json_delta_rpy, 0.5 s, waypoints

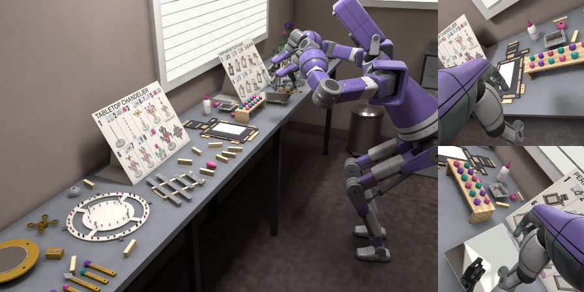R 568 -171 142, -1 0 -100, 94 34 -1, 38, tips 16 9 116, 15 82 114, 6 43 75, -10 40 66. L 516 164 181, 0 0 -100, -97 -23 0, 38, tips 15 -9 116, 15 -82 113, 6 -43 75, -10 -40 66. Base. Camera 373 2031 827, 21 -87 -45, -97 -22 -3

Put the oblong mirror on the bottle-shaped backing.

{"right": {"position": {"x": 102.0, "y": -50.9, "z": -76.4}, "rotation": {"roll": 0.3, "pitch": -0.4, "yaw": 17.3}, "grip": 0.38, "thumb": {"thumb_x": 0.0, "thumb_y": 2.0, "thumb_z": -4.0}, "index": {"index_x": 0.0, "index_y": 1.0, "index_z": 0.0}, "middle": {"middle_x": 0.0, "middle_y": 0.0, "middle_z": -1.0}, "ring": {"ring_x": -0.1, "ring_y": 0.0, "ring_z": -0.1}}, "left": {"position": {"x": 3.6, "y": -144.7, "z": -51.8}, "rotation": {"roll": 0.1, "pitch": 0.1, "yaw": 12.5}, "grip": 0.38, "thumb": {"thumb_x": 0.0, "thumb_y": -2.0, "thumb_z": -4.0}, "index": {"index_x": 0.0, "index_y": -1.0, "index_z": 0.0}, "middle": {"middle_x": 0.0, "middle_y": 0.0, "middle_z": 0.1}, "ring": {"ring_x": 0.0, "ring_y": 0.0, "ring_z": -0.1}}, "base": {"forward": 0.0, "left": 0.2, "turn_left": 0.0}}
